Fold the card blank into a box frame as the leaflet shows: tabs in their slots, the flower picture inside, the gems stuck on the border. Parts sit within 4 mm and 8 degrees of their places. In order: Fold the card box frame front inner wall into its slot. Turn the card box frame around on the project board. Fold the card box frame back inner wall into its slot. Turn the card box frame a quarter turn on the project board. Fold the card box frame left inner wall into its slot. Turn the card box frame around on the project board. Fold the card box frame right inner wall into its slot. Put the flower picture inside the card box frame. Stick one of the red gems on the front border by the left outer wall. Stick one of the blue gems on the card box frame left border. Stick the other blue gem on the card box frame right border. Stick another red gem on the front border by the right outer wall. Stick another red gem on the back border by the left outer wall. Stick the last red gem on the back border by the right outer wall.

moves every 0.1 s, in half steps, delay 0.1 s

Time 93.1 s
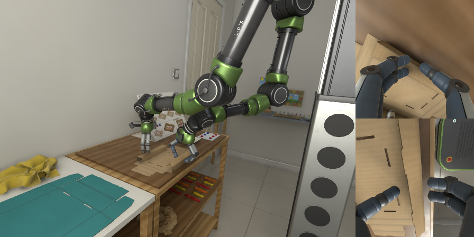C512 R512595464492600505586509450041t500469631i512527629m488527630e609515479 L469589480500600500501500600016t500517645i512484646m488484646e532510408

R485524509 Lm500488506
R482516510
R482510510
R487504509505500508500
R491498506513500520500 Lm500488505
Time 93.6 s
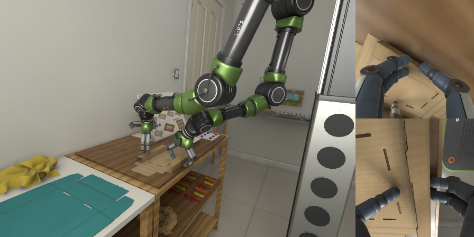C512 R510600465492600504586509450044t500469629i512530630m488530630e606515478 L469589480500600500501500600016t500517645i512484646m488484647e532510408

R498494503519500533500
R499492502524500541500
R499492502524498541500m500498501
R499490502524498541500t500499500i500499501m500499501
R496488502520498536500
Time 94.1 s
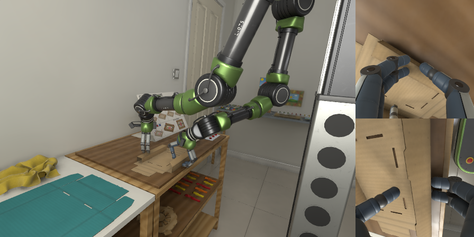C512 R509598466473595516582531452045t500469629i512531630m488531630e611515479 L469589480500600500501500600015t500517645i512484646m488484647e532510408

R493486503517500530500t500498500i500500501
R490482505512500522500t500497502i500501502m500500502
R489478507510500518500m500500502
R489480507
R490486505505500508500m500495500 Lm500487504
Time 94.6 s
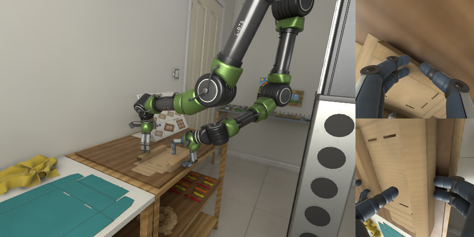C512 R508594466456586526574551457053t500466631i512536633m488537633e613516480 L469589480500600500501500600015t500517645i512484646m488484647e532510408

Ri500494499m500493499
Ri500492499m500491499
Ri500491498m500490498
Ri500490498m500489498
R491496504
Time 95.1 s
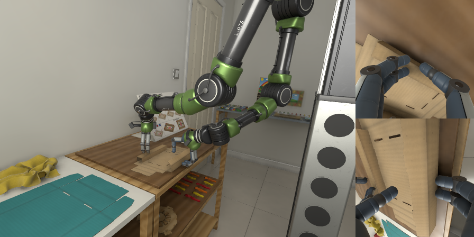C512 R508593467453584527573554458056t500465631i512538634m488539634e614516480 L469589480500600500501500600016t500517645i512484646m488484646e532510408

R485496505i500489498m500488498
R480496509i500489498m500488498
R475494510i500488497m500487497
R474494512i500488497m500487497
Ri500488497m500487497
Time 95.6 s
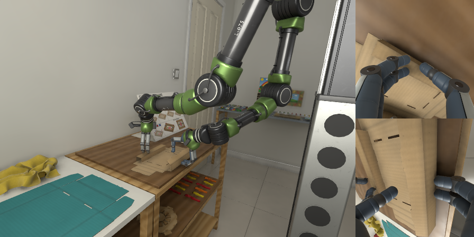C512 R507593468454584527573554459054t500465631i512536633m488537633e613516480 L469589480500600500501500600015t500517645i512484646m488484646e531510408

R482494505i500488497m500486497 Lm500487505
Ri500488497
Ri500488498m500486498
hold
Rm500490500
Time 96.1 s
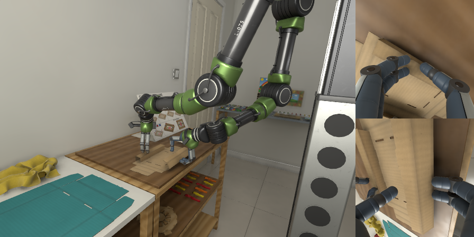C512 R505592468454584527574554459049t500465631i512531631m488532630e613516480 L468589480499600501501499600016t500517645i512484646m488484647e531510408

Ri500496501m500494501 Lm500486504
Ri500500502m500498502
Ri500503503m500501503
Ri500505503m500503503
Ri500507503m500505504 Li500501500
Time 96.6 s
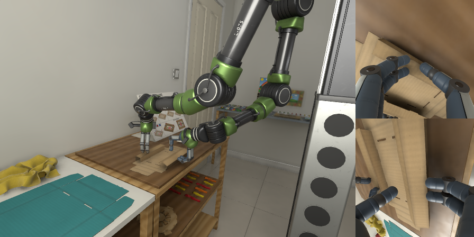C512 R505592469453584527573554459041t500465631i512524630m488524630e613516480 L468589480499600501501499600016t500517645i512484646m488484647e531510408

Ri500509503m500507504
Ri500510504m500508504
Ri500510504m500508505
Ri500510504m500508505
Ri500509504m500507505 Li500501501
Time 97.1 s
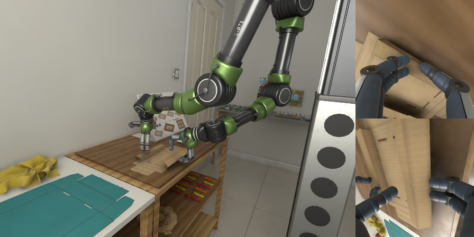C512 R505591469453584527573554459048t500465631i512530631m488530631e613516480 L468589480499600501501499600016t500517645i512484646m488484647e531510408

Ri500507503
Li500500501
Ri500499500m500497501
Ri500496500m500494501
Ri500494499m500492500
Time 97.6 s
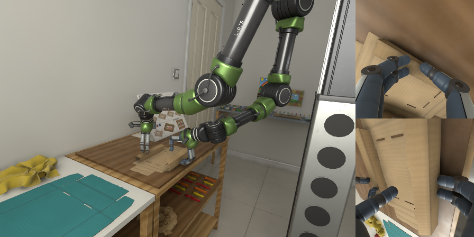C512 R505592469454584527574554459059t500465631i512541635m488542635e613516480 L468589480499600501501499600016t500517645i512484647m488484647e532510408

Ri500492499m500490499
R497502498500502500500i500491499m500489499
R505506492498502496500t500502498i500492500m500490501
R511514490493502489500t500503499m500493500
R515522488488502478500t500504499i500495500m500494500
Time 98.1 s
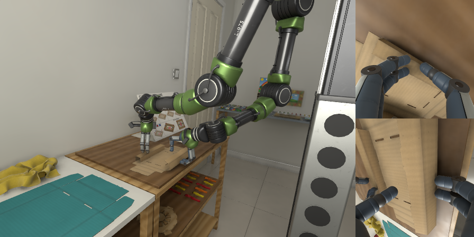C512 R505592468455585526574552458054t500466631i512536634m488537634e613516480 L468589480499600501501499600016t500517645i512484647m488484647e532510408

R515528491481502469500
R515526491479500463500t500504498i500496497m500497497
R513524494476500459500t500504498m500497497 Li500499501
R508520495476500459500t500505498i500497497m500497497
R502514497480500468500t500498501i500501499m500501499
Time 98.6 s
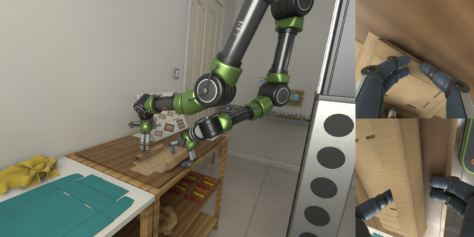C512 R509598466474595516583530452041t500471629i512529631m488529631e611515479 L468589480499600501501499600016t500517645i512484647m488484647e532510408

hold
Ri500504501m500504501
Lt500499501
Ri500504501
R503500499500500500500m500504502
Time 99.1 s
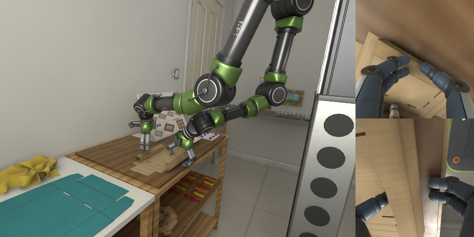C512 R509599466488599507586514451042t500470630i512528630m488528630e607515478 L468589480499600501501500600016t500517646i512484647m488484647e532510408

Ri500504502
hold
Lt500500499
R501502503502500501500m500503501
R494502510502498504500
R488502516505496508500m500503501
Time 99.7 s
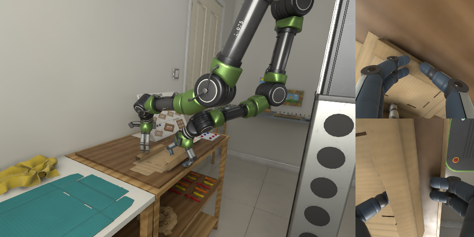C512 R509599466488599507586514451044t500469630i512530630m488530631e607515478 L468589480499600501501499600016t500517646i512484647m488484647e532510408

R484500518509496513500
R482496517510496518500t500498500i500501501m500502501
R483490513514498523500
R484486511515500526500
R486482508515500528500m500499500
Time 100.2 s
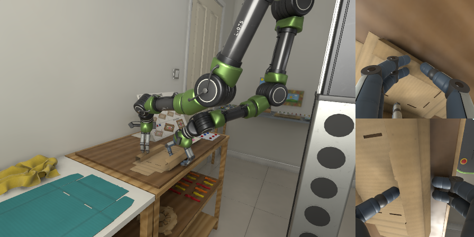C512 R506598468480597511585523453048t500468630i512533631m488534631e608515478 L468589480499600500501500600016t500518646i512484646m488484647e532510408

R487480506515500528500i500499500 Lt500498499i500498501
R490482505513500525500i500498500m500498500
R490486505512500519500t500501500
R491490504508500514500t500505498i500495499m500495499
R492492502506500513500t500509497i500492498m500491498
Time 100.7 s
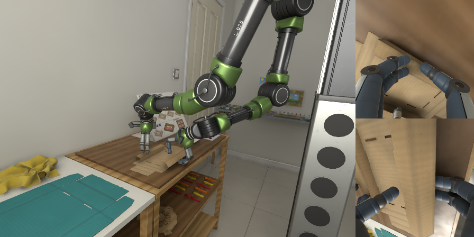C512 R503595470464591520580542456050t500468630i512535632m488535632e611515479 L468589480499600500501500600016t500517645i512484646m488484647e532510408

R494496501505500510500t500513494i500487497m500487497 Lt500499500
R494498501t500511495i500488497m500488497
R493500503498500499500t500509496i500488497m500488497 Lt500501500
R493500503495500492500t500504498i500491497m500491497 Lt500501500
Rt500506499i500488496m500487496 Lt500501501
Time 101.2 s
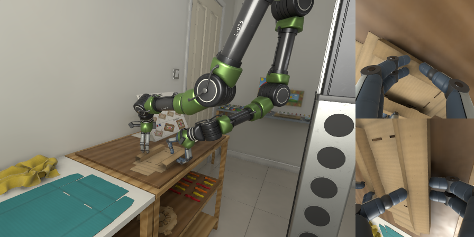C512 R503594470459588523577547458029t500482624i512528630m488528630e611515479 L468589480499600500501500600015t500516645i512484646m488484646e532510408

Rt500503501i500489497m500489497
Rt500491507i500497501m500497501
Rt500489507
Rt500490505 Li500498501
Rt500496501i500496499m500496499 Lt500501500m500489504
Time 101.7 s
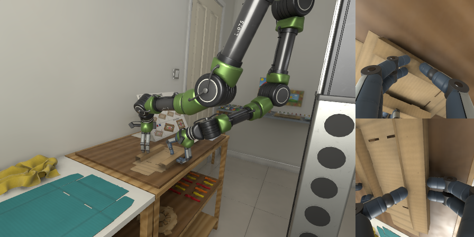C512 R503595470462590521579544457031t500479628i512526631m488526631e611515479 L469589480500600501501499600016t500516645i512484647m488482647e532510408

Rt500500499i500495499m500495499 Lm500490504
Ri500494499m500494499 Lm500491504
R492500502495500492500t500501500m500493499 Lt500501501
R492504505489498479500i500493498 Lt500501501m500491504
R490506505483498470500m500493498 Lm500492504
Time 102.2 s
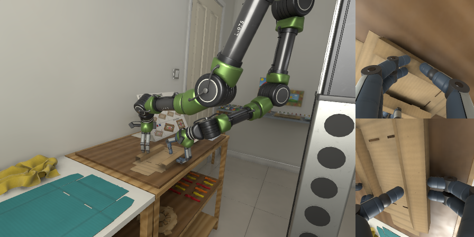C512 R503595470463590521579543457034t500475629i512526632m488526632e610515479 L469589480499600500501500600016t500517645i512484647m488482647e532510408

R490508505482500465500i500493498m500493498
R490508505480500464500i500493498m500493498 Lt500502500
R491508504479500463500i500494498m500493498 Lm500492503
R492508505479500463500i500494498 Lm500493503
R492510505478500460500t500502500i500496499m500495499
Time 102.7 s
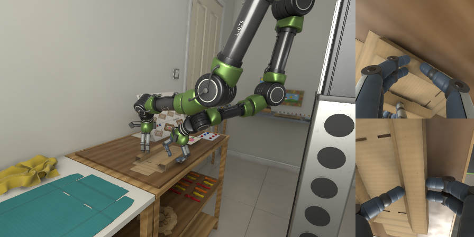C512 R503597471485598509587518453031t500475630i512523631m488524631e604515478 L469589480500600500501500600017t500517645i512484647m488483647e532510408

R493510503478498460500t500502499i500497499m500497499 Li500497501
R496512502478498460500t500504498 Lm500493503
R498510499483498468500t500504498i500496498m500496498
R501510498488500478500i500494498m500494498 Lt500500501m500494503
Rt500505499i500491496m500491496
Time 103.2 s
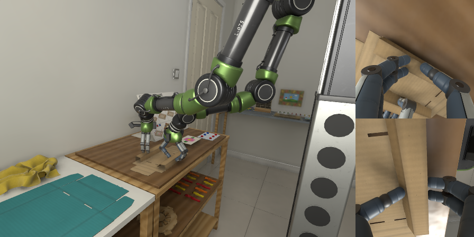C512 R502598471510599495588488453031t500477627i512525631m488526631e592513477 L469589480499600500501500600017t500517645i512484647m488483647e532510408

Rt500507499i500488495m500489495
Rm500488494 Lm500495503
hold
Lm500496502
Rt500507500 Lm500497502
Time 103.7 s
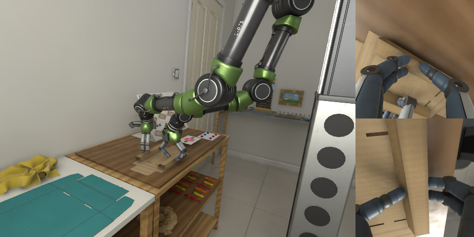C512 R502598471514599493587485453031t500478626i512525632m488525631e591512477 L469589480500600500501500600017t500517646i512484647m488482647e532510408

Lt500502500i500498500
hold
R506508499499500497500t500505501 Lm500498502
R508508495500500500500
R510508495501500503500 Lt500501501m500498502
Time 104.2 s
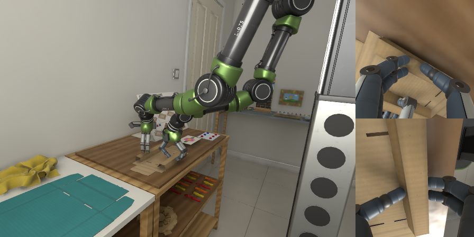C512 R502597471513599493587485453030t500478627i512525632m488525631e591512477 L469589480500600500501500600017t500517645i512483646m488483647e532510408

R511510493498500499500m500490495 Li500499501
R511512493495500492500t500509498i500488493m500488494
R510514495492500483500t500510498 Lm500499502
R510514495489498476500t500513496i500486492m500486493 Lt500501501
R513516494485498472500i500485492
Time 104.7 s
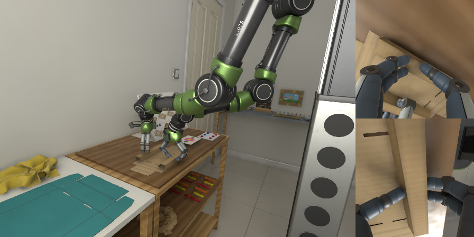C512 R503597470514599493587484453029t500478627i512523631m488524631e592513477 L469589480500600500501500600017t500517645i512483647m488482647e532510408

R513516494485500472500i500485491m500485492 Li500500501m500500502
R510514495488500478500t500508500
R507510497492500486500
hold
Lm500500501
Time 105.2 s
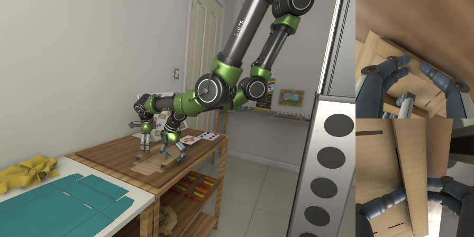C512 R504598470526595486584470455024t500481625i512522630m488522630e585511478 L469589480500600500501500600017t500518646i512484647m488483647e532510408

Lt500500501
Lm500501501
hold
Rt500505501i500489494m500489495
R504506498499500497500t500502500i500495498m500495498
R500502500500500500500t500499500i500501500m500501500 Li500500499m500502500
R500500500t500498500i500502500m500502500 L508514495
Rt500497501i500503500m500503500 L508502495
R500496500t500497501i500503500m500503500 L508490495
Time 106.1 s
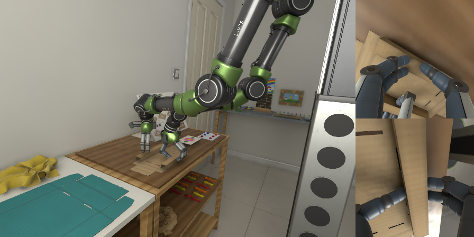C512 R504598470526596486584470455028t500479625i512524631m488524630e585511478 L469589480500600501501499600017t500517646i512484646m488483647e532510408

R500490500t500497500 L507476493t500500499m500502500
R501476498i500502499m500502499 L493456477499500494500t500500499
R503462499t500499500 L477440455500500486500m500500499
R488450504501500503500t500498502i500501500m500501500 L455442425498502473500
R470448514502500504500t500497503 L440450401497502463500
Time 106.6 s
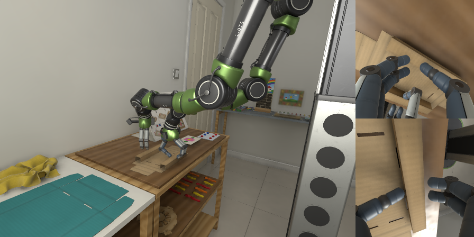C512 R504594470526595486584470455034t500476626i512527630m488527630e586511478 L467582475505600500501500600016t500517645i512484646m488485647e533511406

R434460529505500508500t500496503 L430460385496504457500m500499500
R405476546507500511500 L429464384497504460500
R386486558508500514500t500498501 L448474413497502472500
R383490566509500515500 L473484450
R403504560508500514500 L494492480499500494500
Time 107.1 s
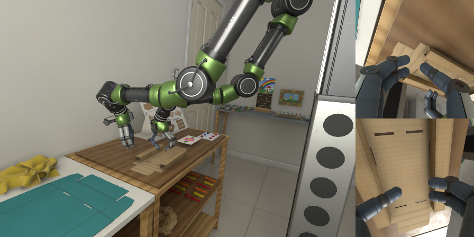C512 R487588478520597489586477454039t500472629i512528630m488528630e577507479 L455575455530596498503501600016t500517645i512484646m488484646e517506404

R430518548506500513500
R460520529 L504498500
R481512514
hold
R501502503
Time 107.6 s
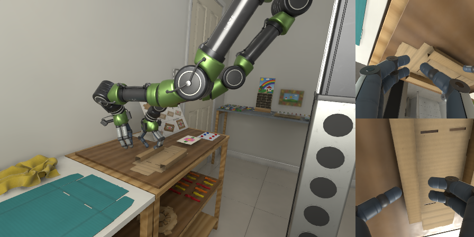C512 R475591485514599492587484453039t500472629i512528630m488528630e563500481 L454574453531595498503501600016t500517645i512484646m488484646e516505404

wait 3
R503498499
hold
R506496499
hold
hold
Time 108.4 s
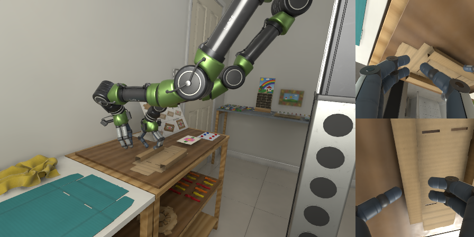C512 R475591485514599493587484453039t500472629i512528630m488528630e562499481 L454574453531595498503501600016t500517645i512484646m488484646e516505404

hold
R504514500
R504530500
R502538501
R502536501t500502500i500498500m500497500
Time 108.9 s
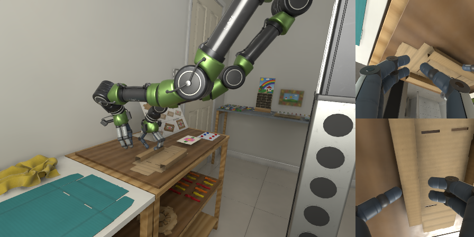C512 R475593485514599493587484453039t500472629i512528630m488528630e562499481 L454574453531595498503501600016t500517645i512484646m488484646e516505404

R502524501m500498500
R504512500t500506498i500496499m500496499
R504504500t500511495i500492497m500492497
Rt500504501i500495501m500496501
Rt500502502i500496501m500496501
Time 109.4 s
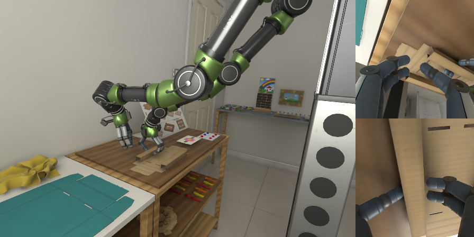C512 R475598485514599493587484453029t500477627i512524630m488524629e557496481 L454575453531595498503501600016t500517645i512484646m488484646e516505404

Rt500501500i500498500m500499500
Rt500509495i500494497m500494497
Rt500514491i500489495m500490495
Ri500490495
R503494499t500514492i500488495m500488495
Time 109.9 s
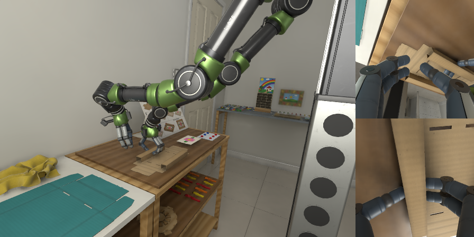C512 R475598485514599493587484453024t500480627i512521630m488521629e557496481 L454575453531595498503501600016t500517645i512484646m488484646e516505404

R503484499t500513493m500488496
R504472500
R504460500499500497500
R503456502495504492500
R509462515489522484500
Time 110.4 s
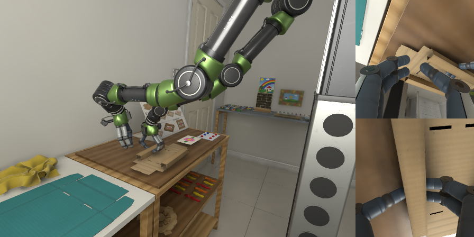C512 R475595485514599493587484453024t500480627i512521629m488521630e560498481 L454574453531595498503501600016t500517645i512484646m488484646e516505404

R514472530483544478500
R526484545482566477500
R536492551483584482500
R550496553489598488500
R559496549493606493500
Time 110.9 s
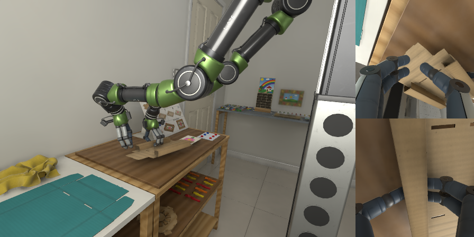C512 R478590491521595477565468431023t500481627i512521629m488521630e557495485 L454575453531595498503501600016t500517645i512484646m488484646e516505404

R567496540497612498500
R570498532503612499500
R567498521507610500500
R562500511513604499500
R553504503511592498500
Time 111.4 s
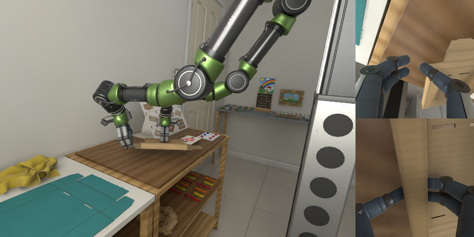C512 R491590498499594466498466406023t500481627i512521629m488521630e572505488 L455574453531595498503501600016t500517645i512484646m488484646e516505404

R544512497508576498500
R530524498510550495500
R515534498517526492500
R506536499519510488500
R499532497519502488500
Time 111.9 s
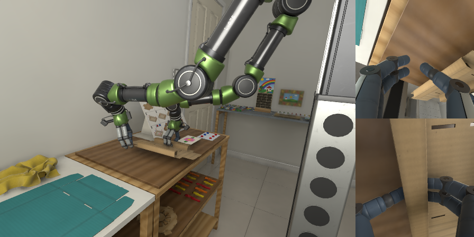C512 R498593499487597478452474416023t500481627i512521629m488521630e579508486 L455574453531595498503501600016t500517645i512484646m488484646e516505404

R501522498513500491500
R501512498
hold
hold
hold
